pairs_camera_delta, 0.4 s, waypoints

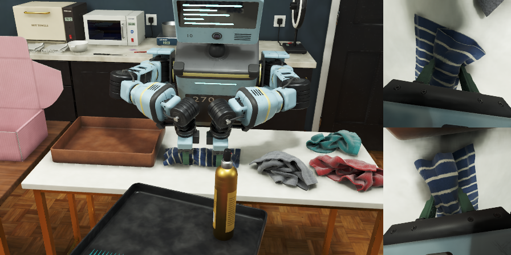R -18 98 1317, 2 71 70, 4 -70 71, 43. L 95 102 1310, 1 71 71, -4 71 -70, 53. Base. Camera 1477, 1 -90 -43

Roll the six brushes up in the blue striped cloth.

R: rotation rx=-0.1 ry=+0.0 rz=+0.0 grip=-1 | L: position x=+0 y=-1 z=+7 rotation rx=-7.2 ry=-0.3 rz=+0.4 grip=+19
